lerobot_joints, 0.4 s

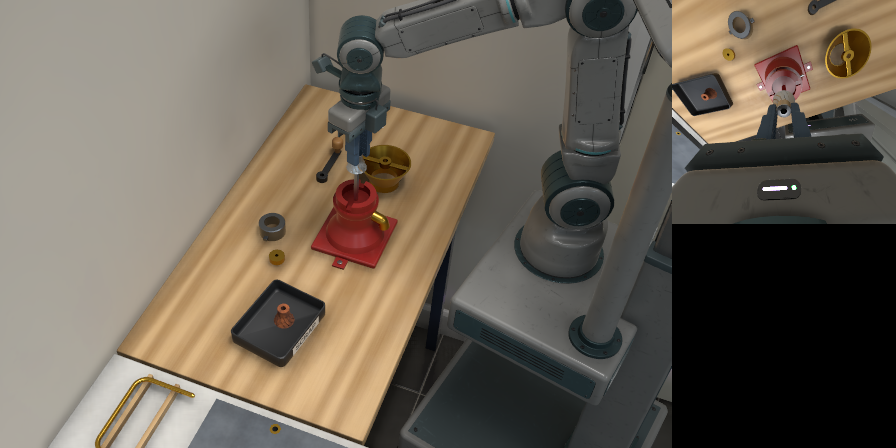R joints -30 1 0 113 0 66 34, 392 188 215, 0 0 -100, -7 -100 0, 20. Torso joints 418. Camera -199 1104 1194, 39 -56 -73, -82 -57 0
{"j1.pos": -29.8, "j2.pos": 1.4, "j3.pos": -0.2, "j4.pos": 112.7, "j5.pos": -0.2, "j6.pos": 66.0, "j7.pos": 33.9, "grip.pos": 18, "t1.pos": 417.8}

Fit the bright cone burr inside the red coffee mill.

{"j1.pos": -29.7, "j2.pos": 2.6, "j3.pos": 0.0, "j4.pos": 115.5, "j5.pos": -0.2, "j6.pos": 61.9, "j7.pos": 33.9, "grip.pos": 0, "t1.pos": 417.8}
